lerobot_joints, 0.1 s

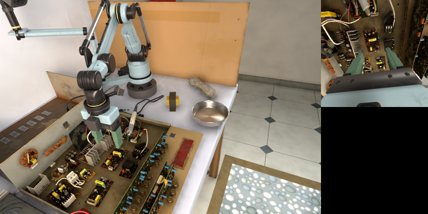R joints 25 35 110 0 90 14, 431 -204 113, 0 0 -100, 64 77 0, 64. Camera 928 -160 557, -78 21 -58, 31 95 -7
{"j1.pos": 25.3, "j2.pos": 35.1, "j3.pos": 110.4, "j4.pos": 0.0, "j5.pos": 90.2, "j6.pos": 14.3, "grip.pos": 68}

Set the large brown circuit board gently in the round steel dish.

{"j1.pos": 25.9, "j2.pos": 38.8, "j3.pos": 115.5, "j4.pos": 0.0, "j5.pos": 89.9, "j6.pos": 14.0, "grip.pos": 68}
